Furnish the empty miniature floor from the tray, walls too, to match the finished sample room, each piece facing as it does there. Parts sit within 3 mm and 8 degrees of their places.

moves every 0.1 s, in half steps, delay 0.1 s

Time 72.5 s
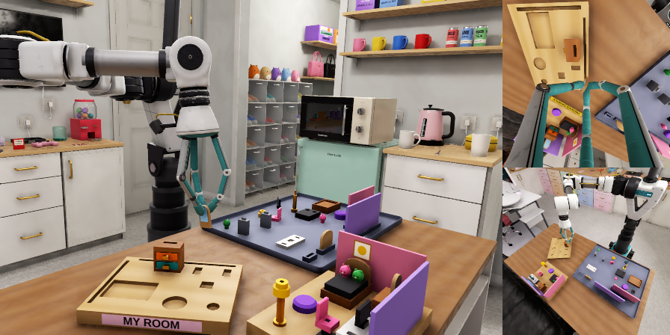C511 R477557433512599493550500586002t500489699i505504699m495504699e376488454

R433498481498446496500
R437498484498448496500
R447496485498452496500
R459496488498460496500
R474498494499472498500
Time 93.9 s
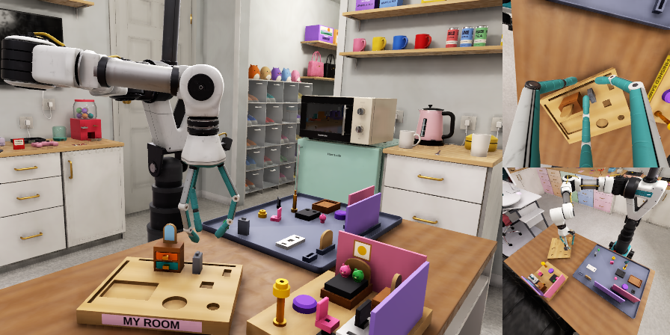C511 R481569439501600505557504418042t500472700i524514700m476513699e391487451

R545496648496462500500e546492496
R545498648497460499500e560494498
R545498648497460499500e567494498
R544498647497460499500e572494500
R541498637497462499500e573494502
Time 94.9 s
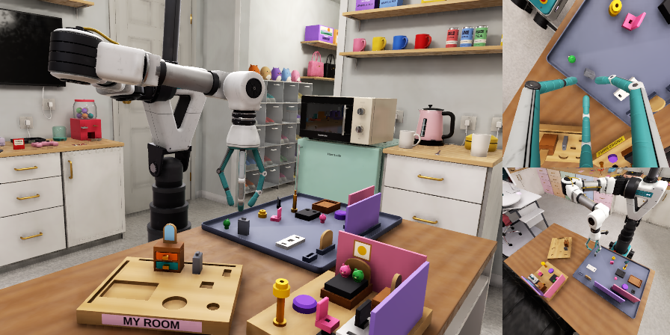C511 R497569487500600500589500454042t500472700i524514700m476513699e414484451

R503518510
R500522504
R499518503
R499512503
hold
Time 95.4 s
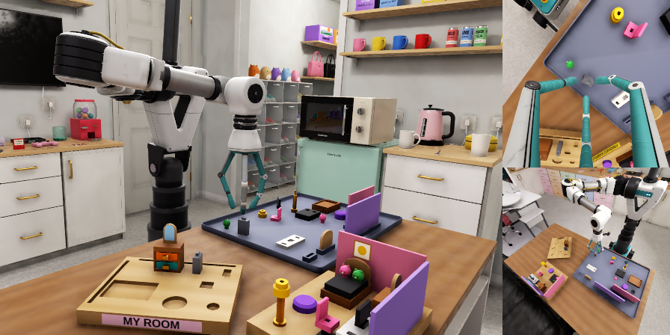C511 R497573489500600500590500456042t500472700i524514700m476513699e415486451

hold
hold
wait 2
R499502503500502500500t500505500i496497500m504498500
R500506504
R500518504501504502500t500505500i496497500m504498500
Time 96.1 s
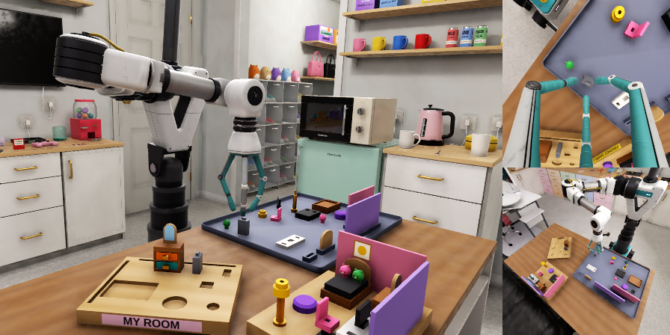C511 R497574489500600500589500455035t500476699i521512700m479512699e415487451

R500528504t500503499i495498499m504498499
R499534503t500508498i490495497m510494497
R499534503t500501500i500501500m501500500
R501526502t500498501i503502501m498501501
R502518504i505503502m495503502
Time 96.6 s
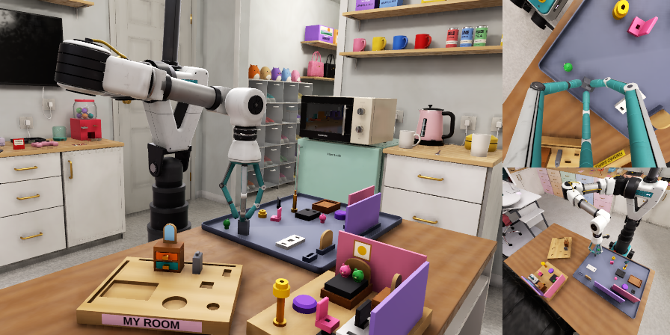C511 R497580489499600501589501454026t500480699i517510699m484510699e416490450

hold
R499502503
hold
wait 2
Rt500503500i497498500m502498500
Rt500508500i493495500m504497500
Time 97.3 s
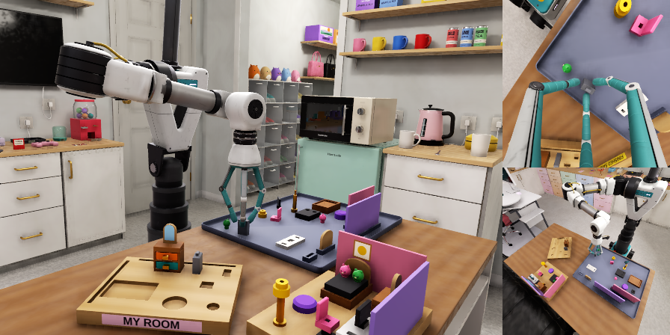C511 R497582489500600501589501454030t500479699i518511700m482511700e416491450

Rt500510500i495497500m504497500
Rt500505500i495497500m505498500
Rt500503500i496498500m505498500
Ri499499500m501500500
Rt500505498i494497497m506497497
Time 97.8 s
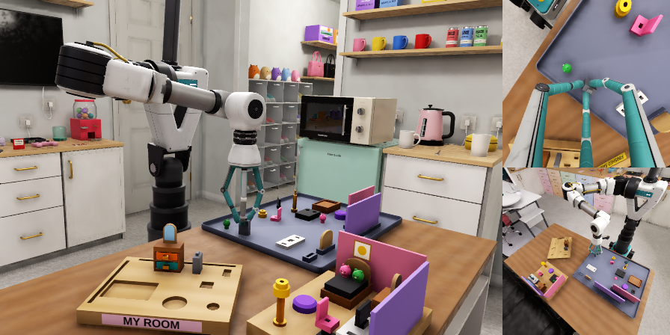C511 R497581489500600501589501454014t500488700i512507700m487507700e416491450

Rt500509497i489494495m510494495
Rt500508497
R501490502t500506498
R500480500500504500500t500504499m510497497e496486500
R499460489499512498500t500503499i489496496
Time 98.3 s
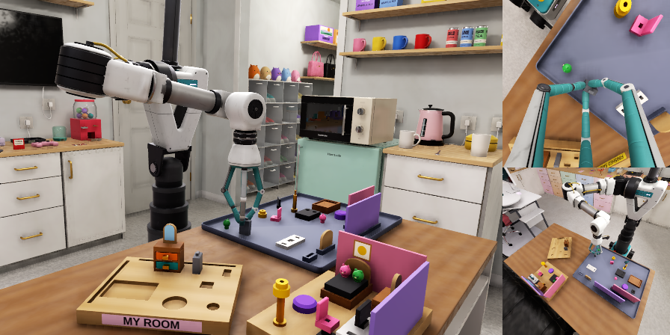C511 R497581489500600501589501454009t500492698i511505699m488505698e416490450

R498442476499522498500i489497496m511497497
R496438450500534500500
R496444425500544500500m511498497
R495462405499550503500
R495478396498552501500
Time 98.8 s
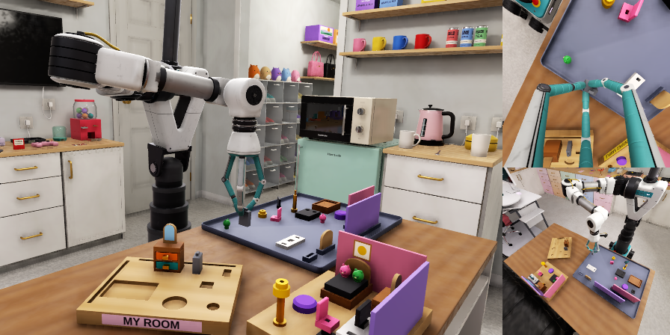C511 R497571480500600501579500438009t500492698i511505699m488506699e410486450

R495490392498554501500i489498496e465498498
R494496390498554501500e472500499
R494498390500554500500e472500499
R494498390500554500500
R495498389497554499500
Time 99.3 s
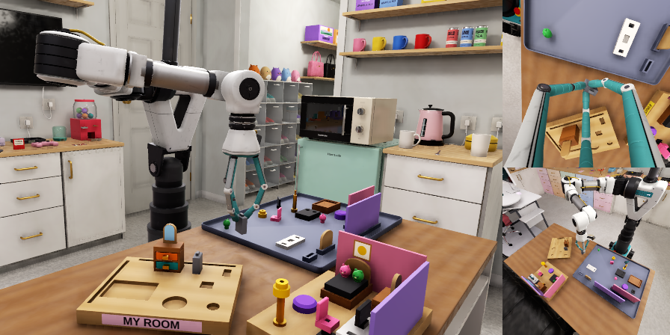C511 R496570459500600501551501414009t500492698i511506699m488506699e405485450

R494496387497554499500i488498496
R493496388498554501500m512498496
R494496390498552501500t500502499
R494498399498552501500i489498497m511498497e507500501
R496498412497550499500m511498497
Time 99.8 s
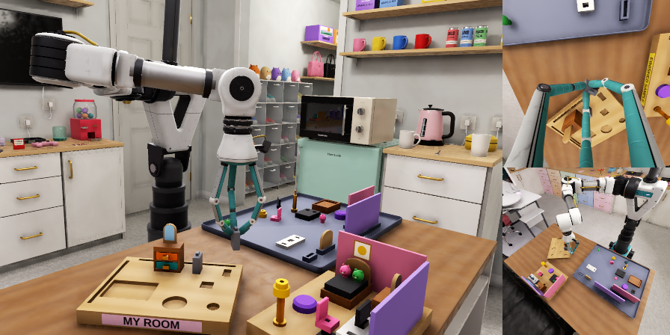C511 R494570436499600501517501402009t500493698i510506699m488506699e404486450

R497498434497542499500
R498496454499532498500t500501500i488498496m512498496
hold
R499498489
R499504498498504501500
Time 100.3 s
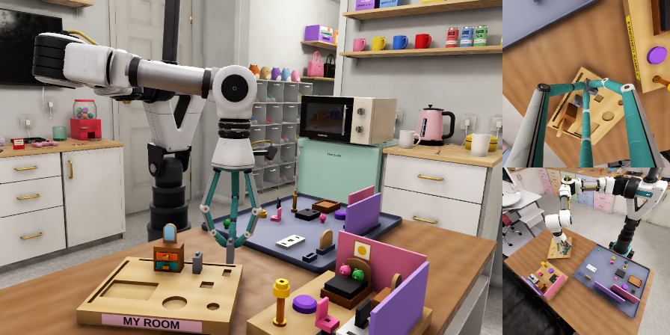C511 R494570425500600501494501400009t500492698i511506699m489507699e405486450

R498512501
R499518503
R499522503
R499516503
R499510503
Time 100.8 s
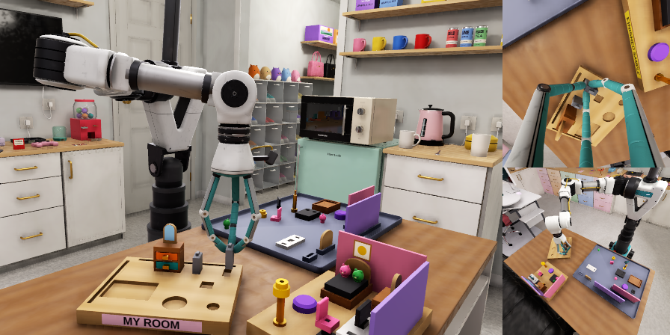C511 R494573424500600500492500400009t500492698i511506699m489507699e406488450

hold
hold
hold
R502498504
Rt500501500
hold
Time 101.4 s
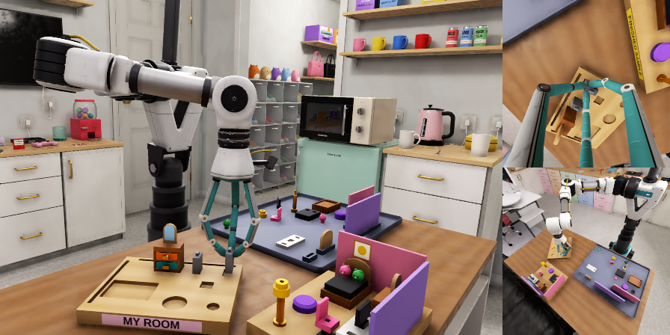C511 R494575424500600500492500400009t500492698i511506699m489507699e406488450

hold
R501498506497502499500
R501498511495502498500
R502498512493504499500
R502496512491504500500
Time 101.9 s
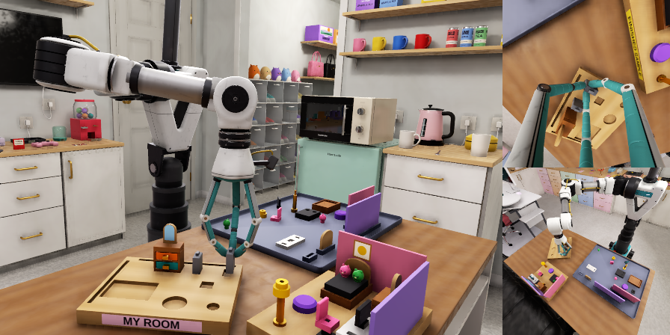C511 R494575425500600498491498400009t500492698i511506699m489507699e405488450

R501496511
hold
hold
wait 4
R496498502
R494498501500498500500
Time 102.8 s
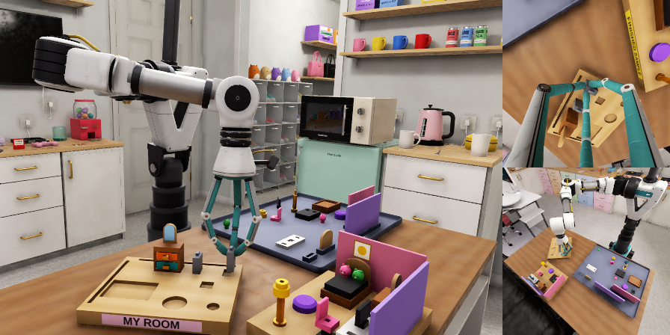C511 R494575426500600495490495401009t500492698i511506699m489507699e405488450

R491500500
R488500499
R491502500
R494504501
R498508501
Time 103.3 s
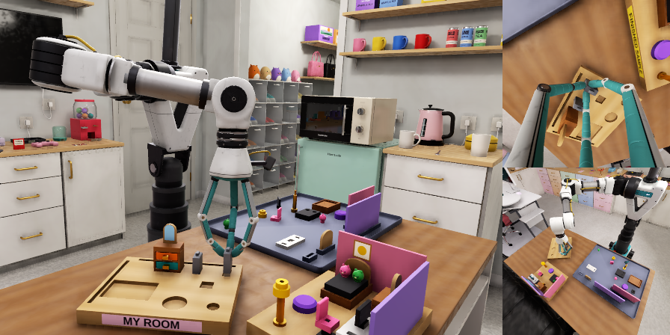C511 R492575425500600495491495401009t500492698i511506699m489507699e404488450

R499510503
R499512503
R499510503
hold
hold
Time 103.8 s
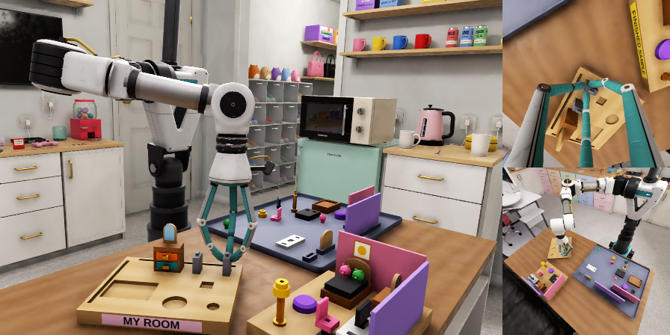C511 R492578425500600496491496401009t500492698i511506699m489507699e404489450

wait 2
Ri494499498m506499498
Rt500499500i500500501m500500501
Ri501501500m499501500
Rt500498500i501501500m499501500
Rt500497500i502501499m498501499
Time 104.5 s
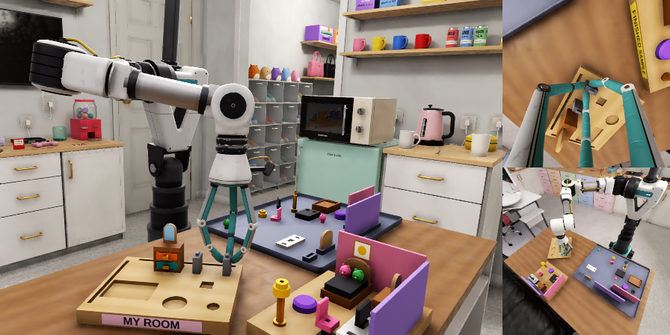C511 R492578425500600495491495401013t500491698i513507699m487508699e404489450

Rt500497500i502501500m498501500
Rt500489501i507504500m493504500
Rt500484501i511507500m488507500
Rt500480501i515509500m485509500
Rt500481500i516510500m484509500
Rt500486500i512507500m488507500
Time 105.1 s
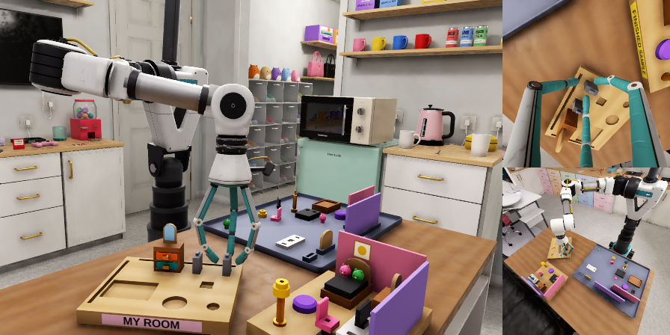C511 R492578425500600495491495401049t500470699i526515699m472516699e404489450

Rm494503500
Rt500497500
hold
R499494503
R499486503
R500472504500498500500
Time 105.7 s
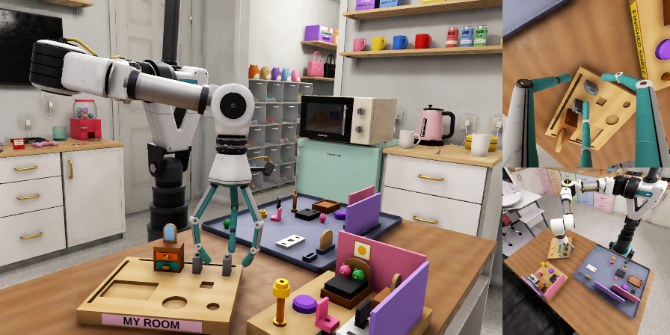C511 R492578425500600495491495401070t500459699i535521699m464520699e404489450

R504456507500494500500e503482501
R513452520500486500500e505478502
R528460540500474500500
R545474562502462499500
R559486582503454501500
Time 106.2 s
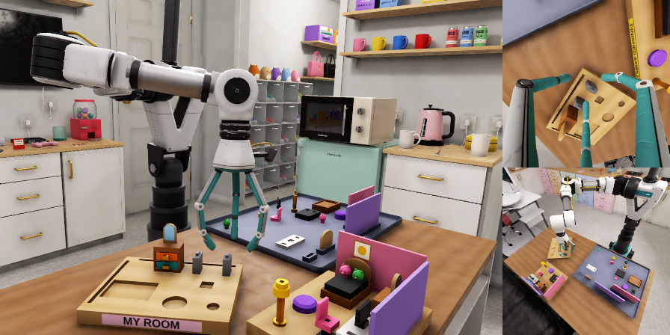C511 R496571430501600496502496400070t500459699i535521699m464520699e406486450

R571492596503448501500
R579496605503446501500e572496507
R581498609503446501500e575496510
R581498609503446501500e582496513
R581498609503446501500e581498516
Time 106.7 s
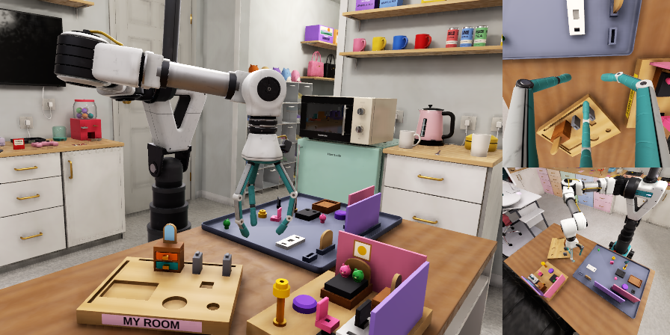C511 R511570449501600498537498407070t500459699i535521699m464520699e419485451

R581498609503446501500
R578498604503448501500
R572498597503448501500
R560506583503452501500
R545520564500460500500
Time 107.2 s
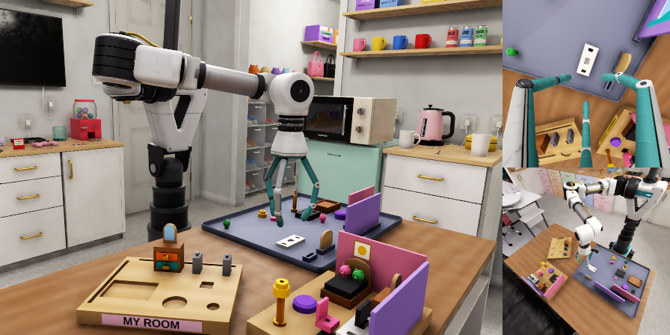C511 R526570468500600500567499426070t500459699i536521699m464520699e435485455

R530538543500472500500e537516514
R515552524e523522508
R507556512e514528504
R501550506
R500540504
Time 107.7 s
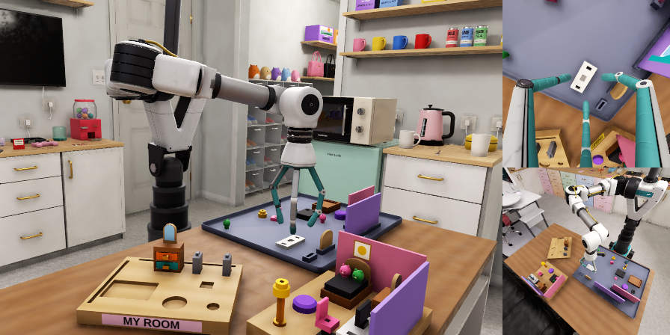C511 R530580473500600500576500435070t500459699i536521699m464520699e441490457

R501524502
hold
R499504503
hold
hold
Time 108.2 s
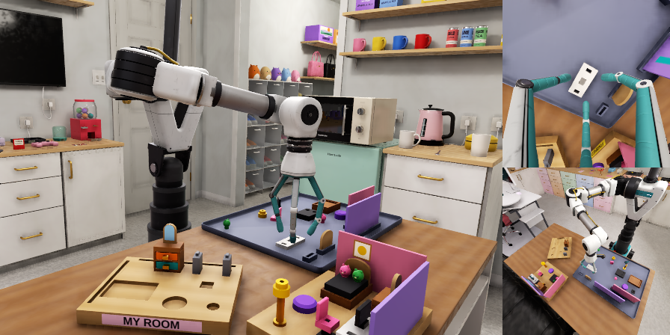C511 R530583473500600500576500435070t500459699i536521699m464520699e441491457

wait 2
R499502503
R499508503
R499520503501498502500
R499526503
R499526503
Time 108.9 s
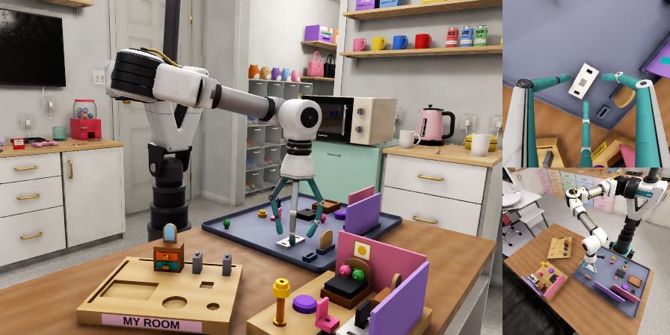C511 R530586473500600500576500435070t500459699i536521699m464520699e441493457

R499518503500500500500
R499510503
hold
hold
hold
hold
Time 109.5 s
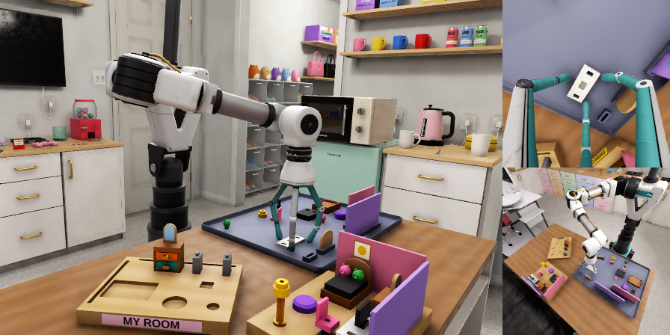C511 R530588473500600500576500435069t500459699i536521699m464521699e441494457

Rm500501501
R499500503
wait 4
Rt500505500i496497500m505497500
Rt500511500i491495500m510494500
Rt500512500i490494500m510494500
Rt500501500i498499500m502499500
Rt500505499i493496499m507496499
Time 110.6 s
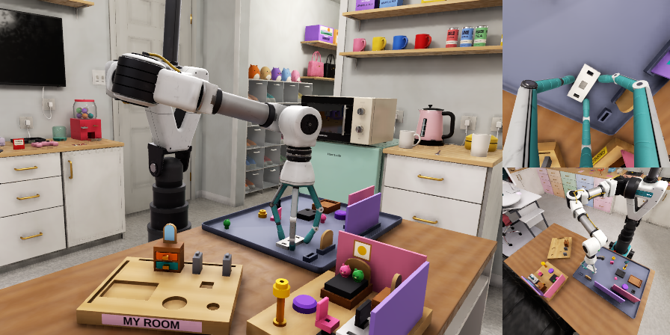C511 R530588473500600500576500435050t500469699i527516699m472517699e442494457

Rt500508498i490494498m510494498
R499496503t500510498m511493498
R499490503t500510498i493494498
R495474496500504500500t500510498i497493499m503494499
R489452488500512500500m502494499
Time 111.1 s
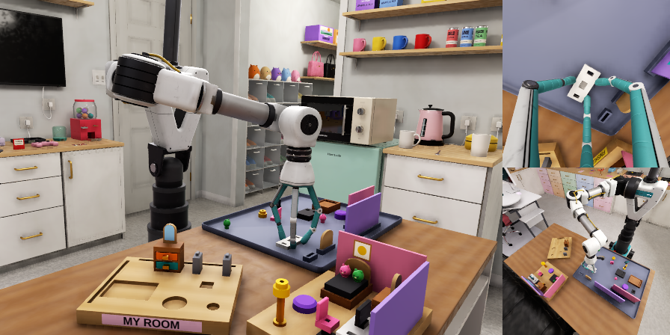C511 R530588473500600500576501435041t500470699i521515698m479515698e441494457

R472434469500522500500i497492499e463466486
R454424447500534500500e441460479
R435418426500540500500i498492498m501493499e423458475
R423420412500544500500e412466475
R416430406500546500500e406470477
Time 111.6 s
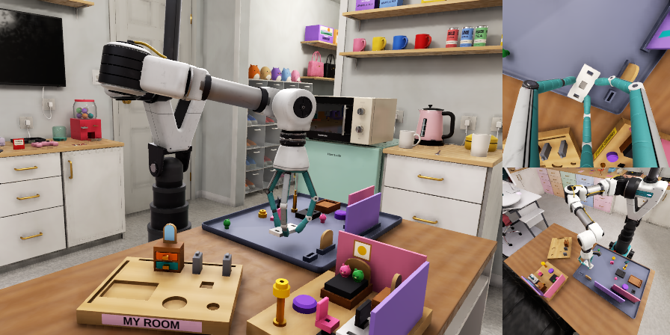C511 R522575464500600500563500423041t500470699i521514698m479514698e430487453

R414446403500546500500
R413466401500546500500i499492499m500493499
R415482400499546503500
R414492398499546503500
R415496400498546501500e428506493
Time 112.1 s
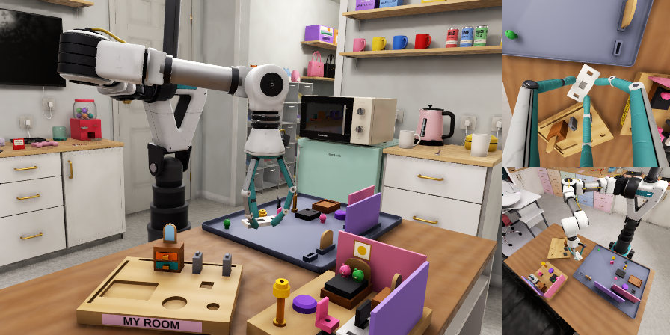C511 R505567445500600501536501407041t500470699i521514698m478514698e412485450

R413496401498546501500e432502495
R415496405498546501500e436502498
R425496415498544501500e445504500
R437498429498540501500e457506500
R455498449498532501500e473504501
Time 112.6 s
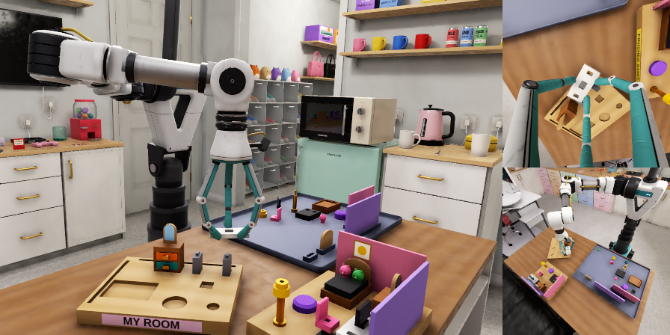C511 R489567426500600500506500400041t500470699i521514698m478514698e400485450

R472498469500522500500
R485502485
R494510497
R497518499
R499520503
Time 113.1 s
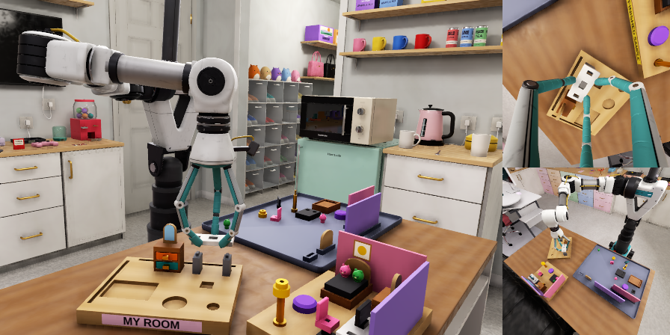C511 R485568420500600501494501400041t500470699i521514698m478514698e398486450

R499518503
R500512504
hold
hold
hold
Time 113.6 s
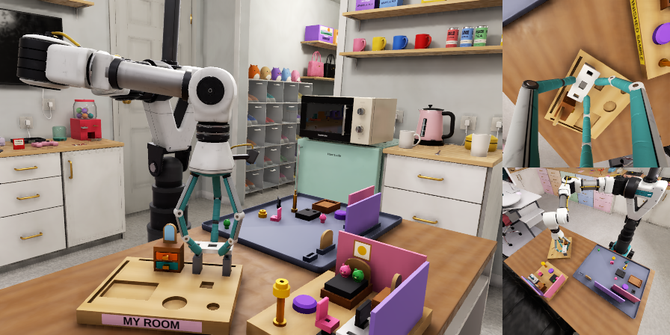C511 R484572420500600500494500400041t500470699i521514698m478514698e398487450

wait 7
R499496503
hold
hold
R499498503500502500500
R499500503i500492499m499493499
R499504503
R499506503
R500508504i494495499m506496499
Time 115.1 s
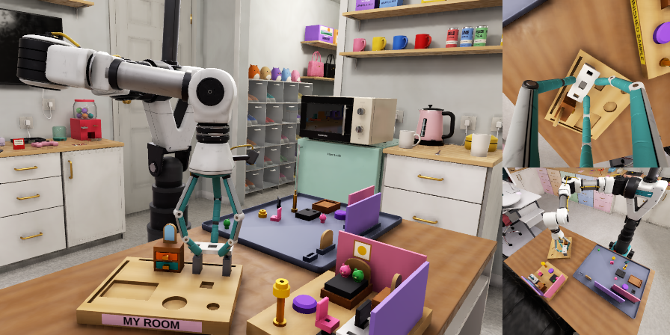C511 R484572420500600501493501400041t500469699i521514698m478514698e398487450

R500508504
R500508504
R499508503t500509498i497494498m503493498
hold
Ri500494499m500493499
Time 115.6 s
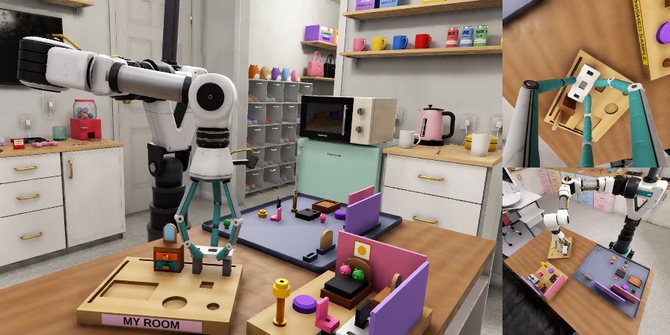C511 R484574421500600501493501400038t500470699i518514698m481515698e398488450

hold
hold
Rt500505500i500496500m501497500
Rt500500501i499500500m501500500
Rt500499500i501500500m499500500
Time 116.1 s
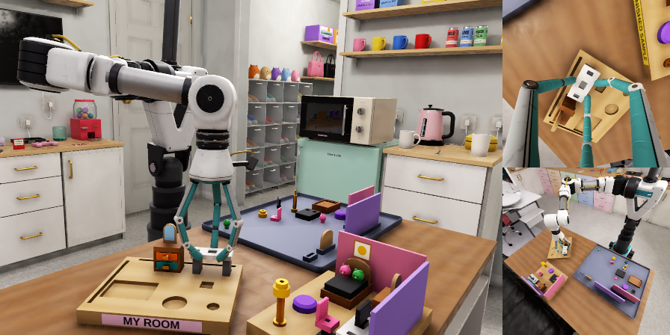C511 R484575421500600501493501400039t500469699i518514698m481514698e398488450

Rt500499500i502501500m498501500
Rt500498499i503501500m497501500
Rt500498500i503501500m497501500
Rt500492500i511505501m490504501
Rt500487500i516507501m484507501
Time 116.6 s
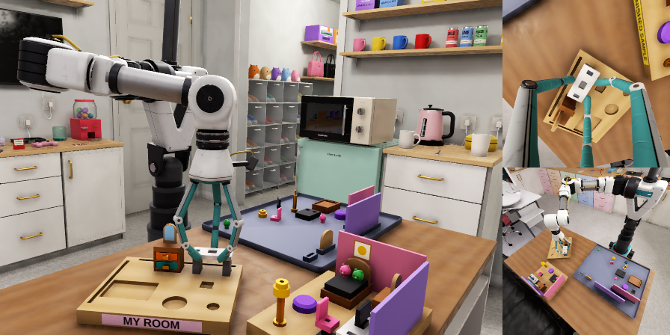C511 R484575421500600501493501400046t500466699i521516698m478516698e398488450

Rt500488500i517507501m484507501
Rt500494500
hold
Rm498500500
R499494503
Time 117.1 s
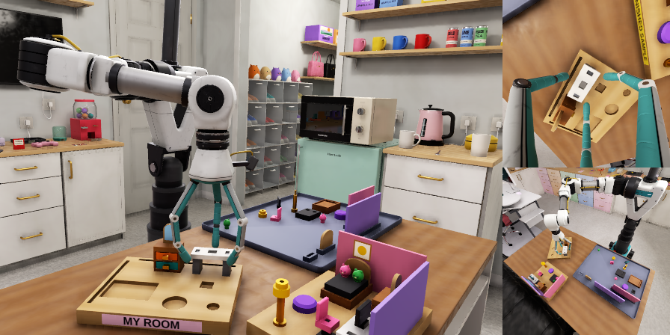C511 R484575421500600501493501400080t500453699i540524699m460523699e398488450

R499486503
R503476510
R509464518
R522464541500496500500
R540472567500492500500e521486500
R555484595500490500500e534486500
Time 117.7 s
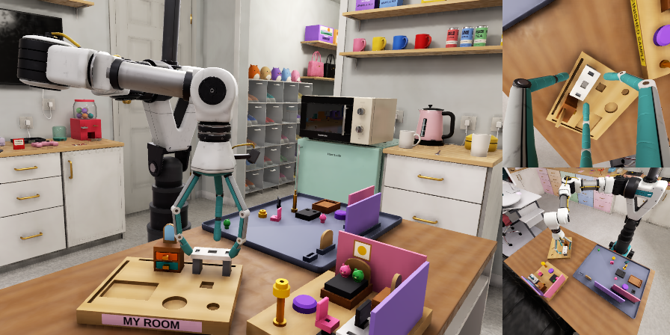C511 R486570424500600501494501400080t500453699i540524699m460523699e399487450

R567492614498490501500
R574496626500490500500
R577496631500488500500
R578498633500488500500e571496505
R578498633500488500500e577492509
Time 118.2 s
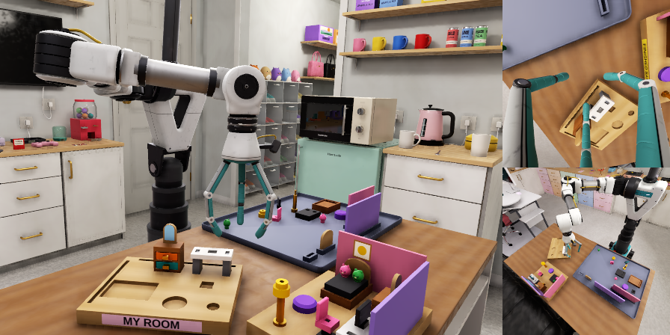C511 R500569445500600500501500400080t500453699i540524699m460523699e410485450

R578498633500490500500e584492512
R576498634500490500500e590498516
R576498634502488499500e594500520
R577498631502488499500e595500524
R577496631502488499500e597500530
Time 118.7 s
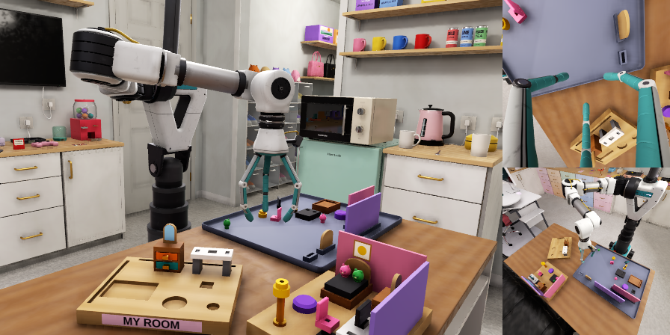C511 R515569471500600500509500400080t500453699i540524699m460523699e428483453

R578496633500490500500e601498537
R578498633500490500500e605500544
R578498633500490500500e606500550
R577498631499488498500e604502556
R577498631499488498500e603504561
